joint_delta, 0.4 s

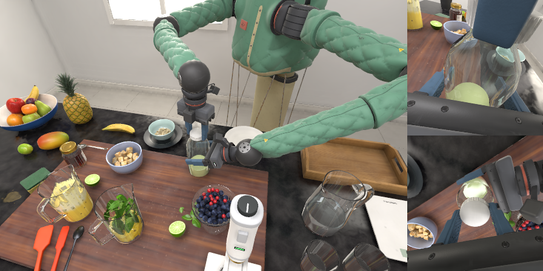R joints 89 -16 -87 63 -93 92 53, 717 438 232, 0 -1 -100, -45 89 -1, 49. L joints 101 80 -129 110 8 20 -115, 726 425 129, 58 -74 -35, -79 -62 0, 83. Torso joints 791. Camera 968 926 718, -37 -64 -67, -86 51 -2

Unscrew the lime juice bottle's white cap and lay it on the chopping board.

R504501497500513496001490 L499499501499502503500490 T499
